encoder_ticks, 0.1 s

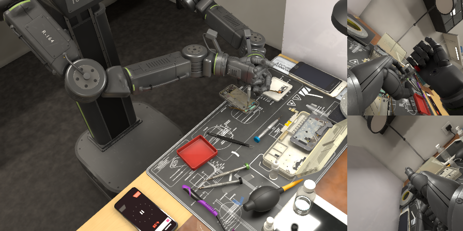R joints 50 3 -86 75 134 45 11, 568 196 162, 40 92 -2, 92 -40 -2, 0, tips 45 84 65, 19 39 47, 4 37 44, -10 35 39, -24 37 53. L joints 9 25 -16 78 127 -39 -13, 542 135 86, 10 -100 1, -100 -10 0, 12, tips 14 -22 90, 15 -57 91, 6 -36 62, -9 -33 56, -18 -33 50. Torso joints 706. Base. Camera 937 -415 763, -53 39 -75, 69 72 -11
2614,2077,1069,2902,3574,2560,2170,0,45,84,65,19,39,47,4,37,44,-10,35,39,-24,37,53,2154,2330,1870,2940,3490,1604,1904,12,14,-22,90,15,-57,91,6,-36,62,-9,-33,56,-18,-33,50,706,0,0,2048

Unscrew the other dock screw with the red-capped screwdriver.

2614,2078,1069,2902,3572,2560,2172,0,45,84,66,20,41,46,4,39,43,-10,37,38,-24,38,52,2191,2338,1857,2892,3497,1530,1902,12,14,-22,90,15,-56,91,6,-36,62,-9,-33,56,-17,-33,50,706,0,0,2048
